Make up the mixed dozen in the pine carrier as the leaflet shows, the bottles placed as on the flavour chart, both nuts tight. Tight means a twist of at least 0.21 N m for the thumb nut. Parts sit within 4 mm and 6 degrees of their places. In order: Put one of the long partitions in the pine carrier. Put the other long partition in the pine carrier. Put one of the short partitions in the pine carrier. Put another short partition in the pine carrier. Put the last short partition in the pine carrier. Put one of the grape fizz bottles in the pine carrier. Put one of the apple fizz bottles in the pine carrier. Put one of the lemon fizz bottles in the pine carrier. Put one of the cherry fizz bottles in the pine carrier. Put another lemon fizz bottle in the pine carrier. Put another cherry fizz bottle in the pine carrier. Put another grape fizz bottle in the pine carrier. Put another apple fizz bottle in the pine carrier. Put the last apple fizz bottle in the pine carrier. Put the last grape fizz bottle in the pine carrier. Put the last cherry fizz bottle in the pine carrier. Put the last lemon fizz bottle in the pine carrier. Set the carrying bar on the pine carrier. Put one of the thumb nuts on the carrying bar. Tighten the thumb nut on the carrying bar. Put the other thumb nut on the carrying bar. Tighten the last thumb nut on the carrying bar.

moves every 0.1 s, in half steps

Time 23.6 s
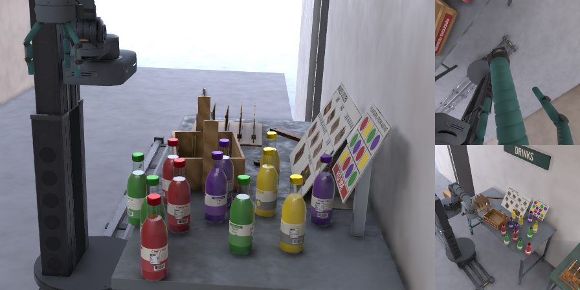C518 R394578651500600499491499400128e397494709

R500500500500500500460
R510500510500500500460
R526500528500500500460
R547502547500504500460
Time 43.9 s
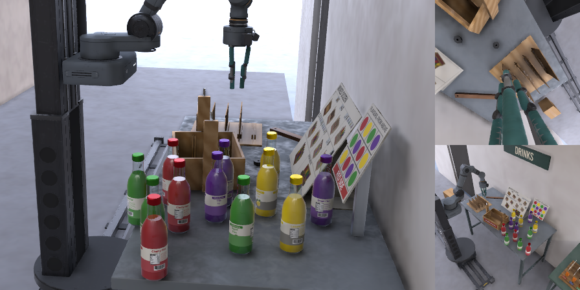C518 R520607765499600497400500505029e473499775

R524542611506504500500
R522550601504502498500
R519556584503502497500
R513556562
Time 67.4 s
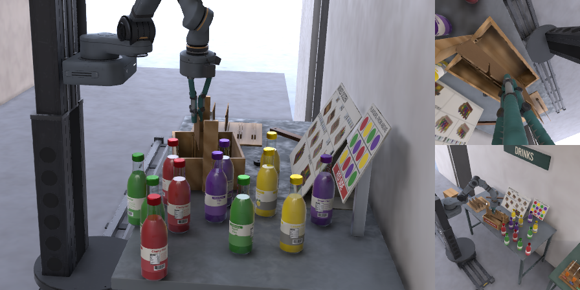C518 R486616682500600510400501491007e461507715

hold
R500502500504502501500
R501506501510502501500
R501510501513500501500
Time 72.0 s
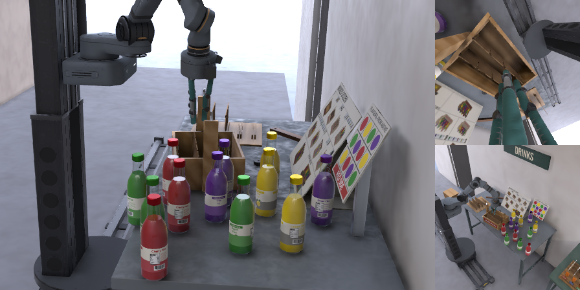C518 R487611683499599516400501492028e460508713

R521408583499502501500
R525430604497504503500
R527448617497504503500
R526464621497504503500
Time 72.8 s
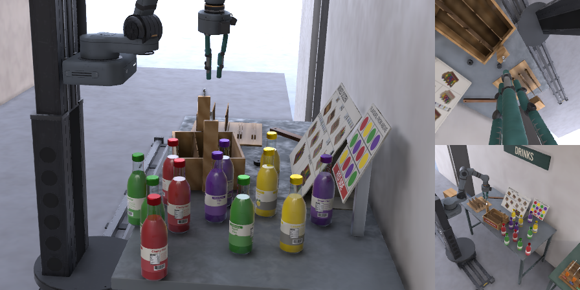C518 R499591732500600509400500499028e455493755

R529514624494508500500
R527522622494506500500
R527530620494506500500
R527542617494506500500
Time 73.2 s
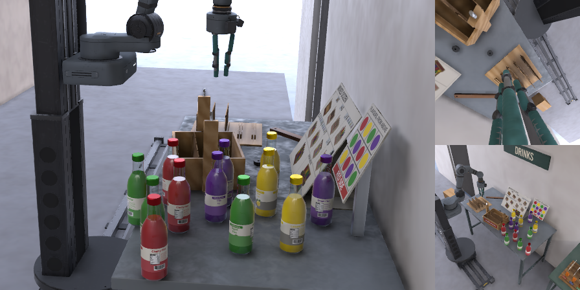C518 R505596759500600504400500505028e457493772

R527550614494504500500
R526562610497504500500
R522572601497502500500
R519578582499502499500
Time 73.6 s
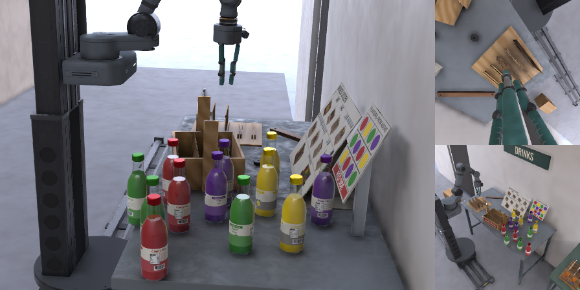C518 R510608781499600500400499508028e468497785

R516580562
R510572539
R506560520
R503538506
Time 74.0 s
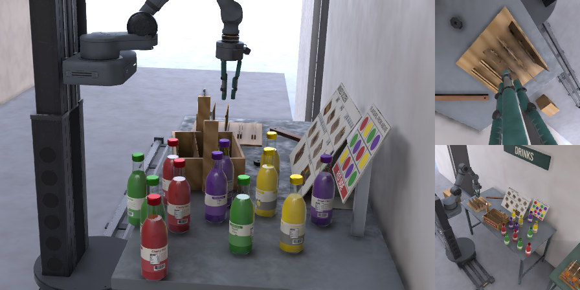C518 R513626793499600500400499508028e479505792

R501518499
R500506497
hold
hold
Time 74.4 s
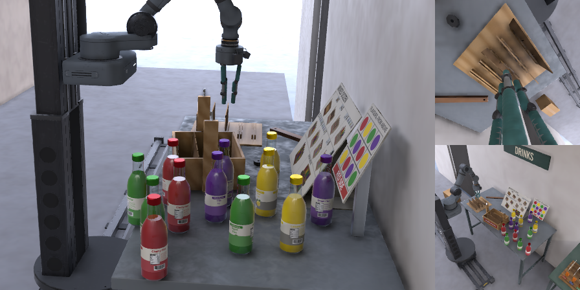C518 R513628793499600500400499508028e480506792

R500518500
R499538499
R499548499
R499550499
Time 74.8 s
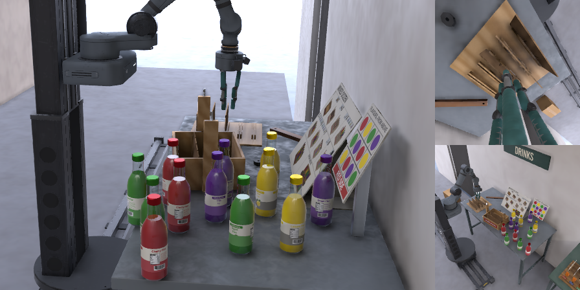C518 R513635793499600500400499508028e485510792

R497538500
R499522501
R500510500
hold
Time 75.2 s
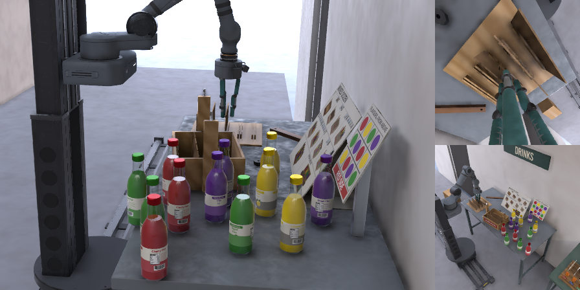C518 R513641793499600500400499508028e488514793

hold
hold
R500500500500500500472
hold
hold
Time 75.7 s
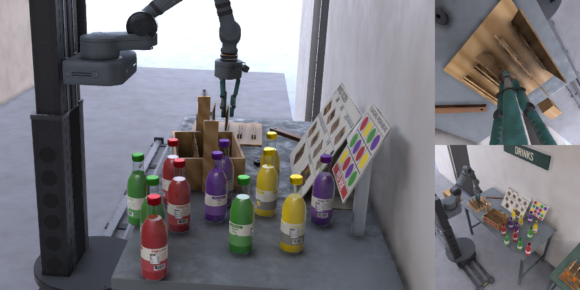C518 R513641793500600500400500508020e488514793

hold
hold
hold
hold
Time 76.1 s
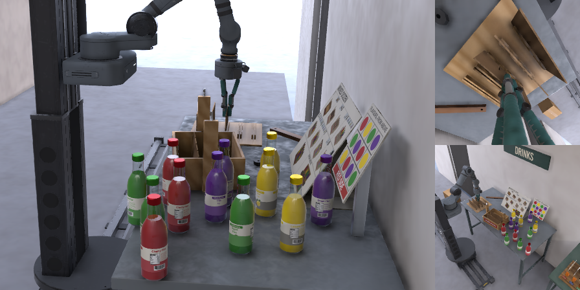C518 R513641793500600500400500508008e488514793

hold
R500486500
R500462500
R500434500
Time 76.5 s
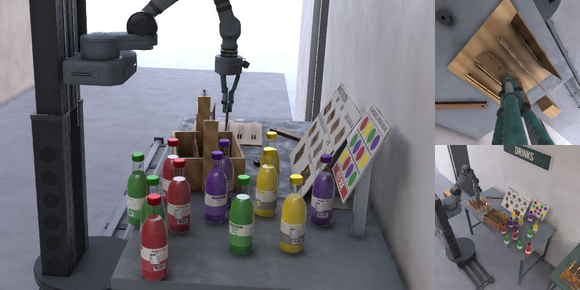C518 R513635793500600500400500508007e486511793

R500412500
R498396493
R495386479
R490388455499508501500
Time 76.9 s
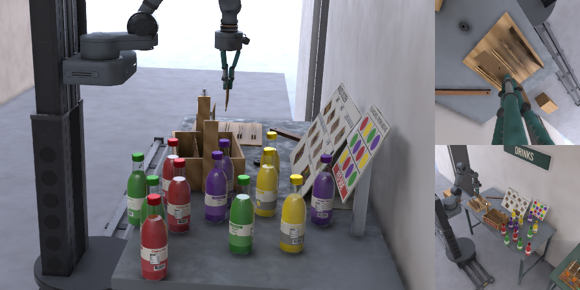C518 R512615791501600500400501508007e471499790

R485400428500520503500
R483412410500532503500
R482424400500542503500
R480432399499548501500
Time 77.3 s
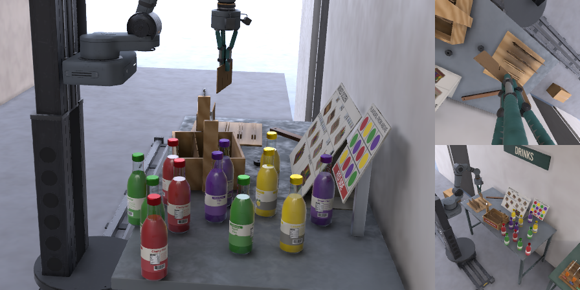C518 R508593770501600500406500535007e457493781

R479440400499552501500
R479450403499554501500
R482456406500554503500
R483462407500554503500
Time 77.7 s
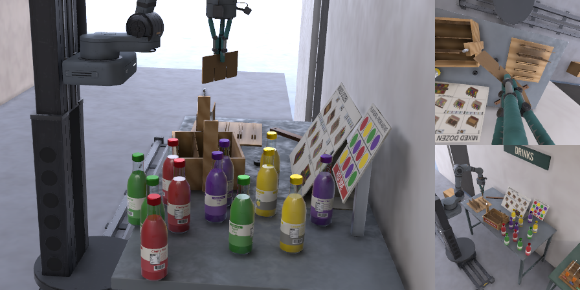C518 R504582749500600501428500569007e452492773

R482468406499554501500
R481472407499554501500
R480474404499554501500
R480482396499552501500
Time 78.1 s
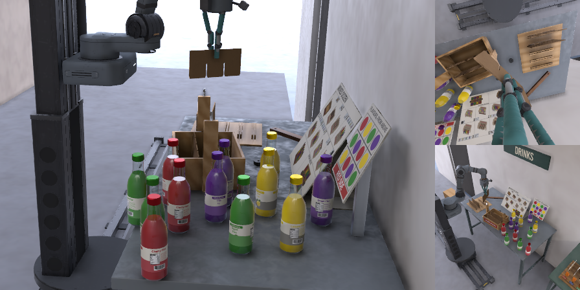C518 R500576731500600500457499590007e453492764

R476490386499552501500
R477508385499544499500
R477534387499532499500
R482568417497518500500
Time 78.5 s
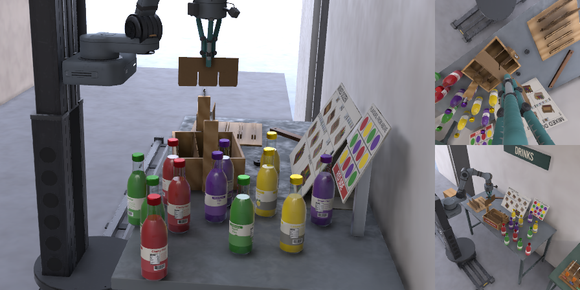C518 R494580703499600501491499600007e456495749

R492604459
R500618492
R502612504
R502596504
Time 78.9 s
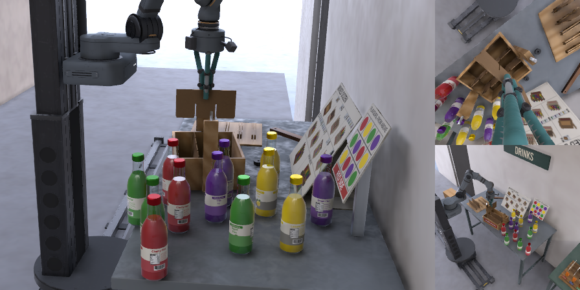C518 R493605701499600500492500600007e462500741

R500574503
R502552504
R502528504
R500512503
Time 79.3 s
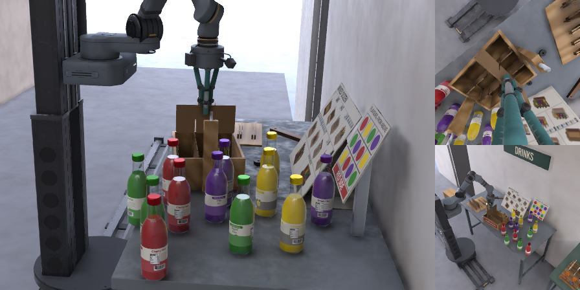C518 R493614701500600500492500600007e465504737

hold
hold
hold
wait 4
R500504500
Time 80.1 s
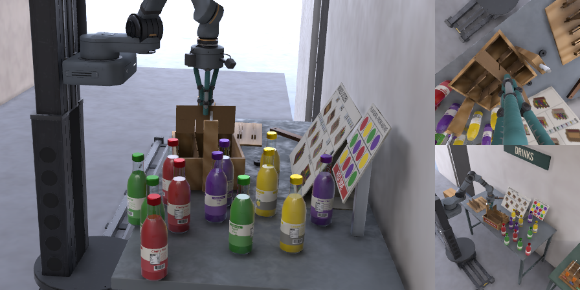C518 R493615701500600500492500600007e466504738

R500508500
R499510501
R499510501499500499500
R500510500
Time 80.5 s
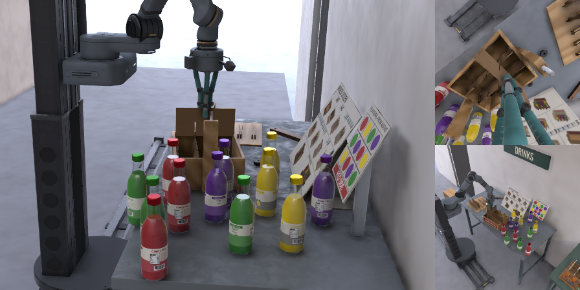C518 R493617701500600499491501600007e466504737

R500512500
R500512500
R500510500
R500510500
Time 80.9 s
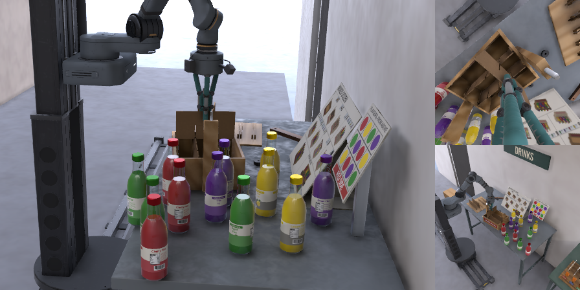C518 R493619701500600499492501600007e467505736

R500510500
R500506500
hold
hold
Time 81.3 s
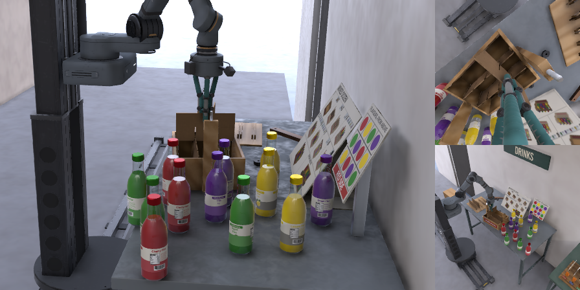C518 R493621701500600499492501600007e467506736

R500510500
R500520500
R500530500
R500538500
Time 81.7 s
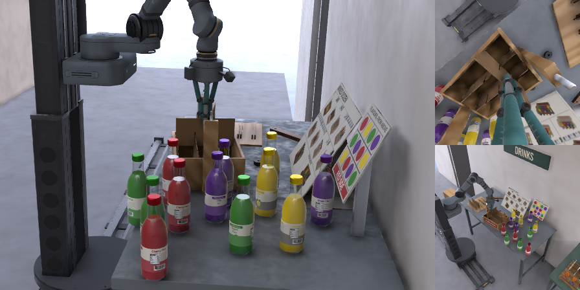C518 R493626701500600499492501600007e469508734

R500542500
R501544501
R500542500
R500538500
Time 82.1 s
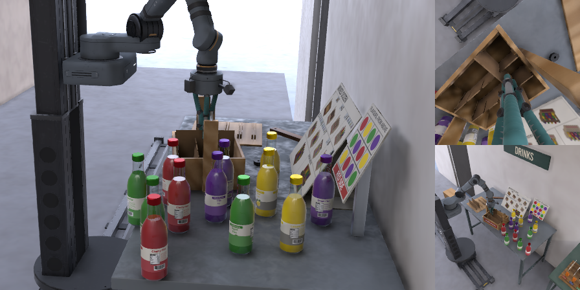C518 R493635701500600499491501600007e472514730

R500532500
R500524500
R500514500
R500508500
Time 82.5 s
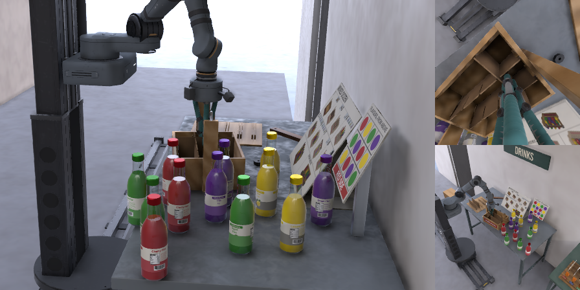C518 R493640701500600499492501600007e474517728

R500504500
hold
hold
R500502500500500500521
hold
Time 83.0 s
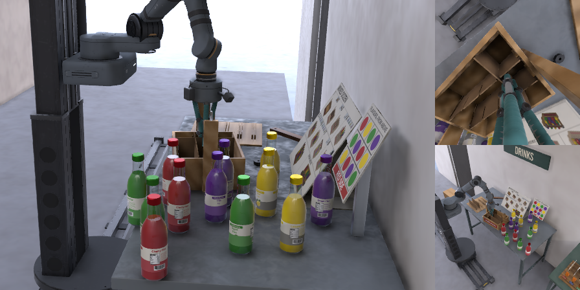C518 R493640701501600499491501600010e474517728

hold
hold
hold
hold
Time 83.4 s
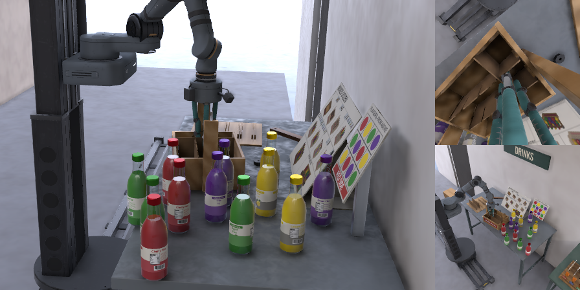C518 R493641701501600499492501600028e474518728

R500486500
R500462500
R500436500
R500412500
